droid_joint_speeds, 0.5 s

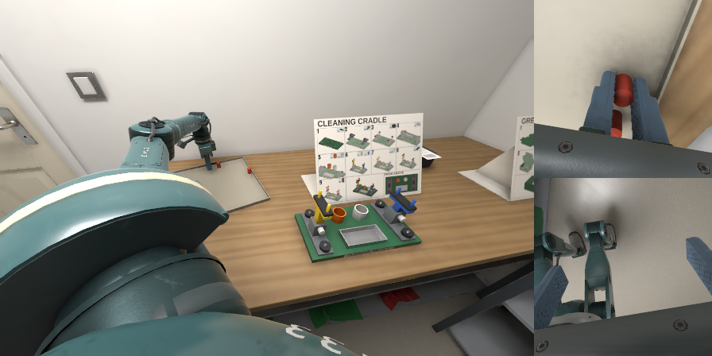R joints -4 124 30 113 131 -97 36, 329 -318 321, 0 0 -100, 0 -100 0, 110. L joints 78 78 -93 33 -78 80 -62, 326 751 23, 0 -1 -100, 28 96 -1, 16. Torso joints 326. Base. Head 49 37. Camera 86 66 468, 52 61 -60, 76 -65 0

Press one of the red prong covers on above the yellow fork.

[0.00, 0.00, 0.00, 0.00, 0.00, 0.00, 0.00, 0.00, 0.26, 0.40, 0.15, 1.11, -0.32, 0.26, -0.01, 1.00, 0.000, 0.000, 0.000, 0.000, 0.00, 0.00]
